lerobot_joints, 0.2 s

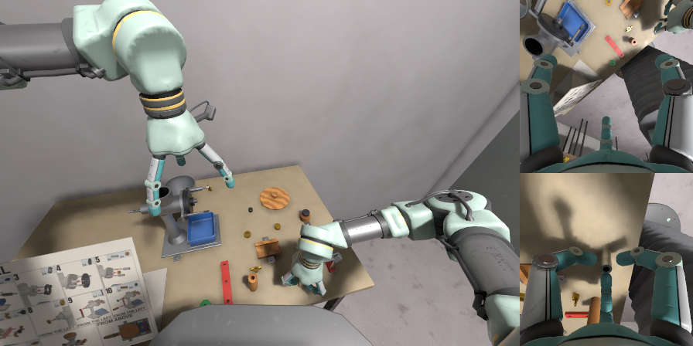R joints 75 32 -112 120 -143 85 87, 357 -129 813, 0 0 -100, -96 27 0, 32, tips 0 -24 133, 21 12 132, -21 12 132. L joints 123 37 -97 114 -97 111 -50, 399 148 1199, 0 0 -100, 0 -100 0, 142, tips 0 82 147, 71 -41 147, -71 -41 147. Torso joints 424. Base. Camera 111 1 1468, 76 1 -65, 1 -100 0
{"right_j1.pos": 74.8, "right_j2.pos": 32.4, "right_j3.pos": -112.5, "right_j4.pos": 120.3, "right_j5.pos": -142.7, "right_j6.pos": 85.0, "right_j7.pos": 86.5, "right_grip.pos": 22, "right_thumb_x.pos": 0.0, "right_thumb_y.pos": -23.6, "right_thumb_z.pos": 132.6, "right_index_x.pos": 21.0, "right_index_y.pos": 11.7, "right_index_z.pos": 132.2, "right_middle_x.pos": -20.6, "right_middle_y.pos": 11.7, "right_middle_z.pos": 132.3, "left_j1.pos": 123.3, "left_j2.pos": 36.7, "left_j3.pos": -97.0, "left_j4.pos": 114.3, "left_j5.pos": -96.8, "left_j6.pos": 111.4, "left_j7.pos": -49.9, "left_grip.pos": 100, "left_thumb_x.pos": 0.0, "left_thumb_y.pos": 82.0, "left_thumb_z.pos": 146.6, "left_index_x.pos": 71.1, "left_index_y.pos": -41.0, "left_index_z.pos": 146.5, "left_middle_x.pos": -71.1, "left_middle_y.pos": -41.0, "left_middle_z.pos": 146.5, "t1.pos": 423.9, "forward.pos": 0.0, "left.pos": 0.0, "turn_left.pos": 0.0}

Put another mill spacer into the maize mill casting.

{"right_j1.pos": 73.9, "right_j2.pos": 32.3, "right_j3.pos": -112.7, "right_j4.pos": 119.6, "right_j5.pos": -143.5, "right_j6.pos": 84.4, "right_j7.pos": 86.7, "right_grip.pos": 23, "right_thumb_x.pos": 0.0, "right_thumb_y.pos": -23.6, "right_thumb_z.pos": 132.6, "right_index_x.pos": 21.9, "right_index_y.pos": 12.6, "right_index_z.pos": 132.1, "right_middle_x.pos": -19.8, "right_middle_y.pos": 11.1, "right_middle_z.pos": 132.2, "left_j1.pos": 123.3, "left_j2.pos": 36.7, "left_j3.pos": -97.0, "left_j4.pos": 114.3, "left_j5.pos": -96.8, "left_j6.pos": 111.4, "left_j7.pos": -49.9, "left_grip.pos": 100, "left_thumb_x.pos": 0.0, "left_thumb_y.pos": 82.0, "left_thumb_z.pos": 146.6, "left_index_x.pos": 71.1, "left_index_y.pos": -41.0, "left_index_z.pos": 146.5, "left_middle_x.pos": -71.1, "left_middle_y.pos": -41.0, "left_middle_z.pos": 146.5, "t1.pos": 423.9, "forward.pos": 0.0, "left.pos": 0.0, "turn_left.pos": 0.0}
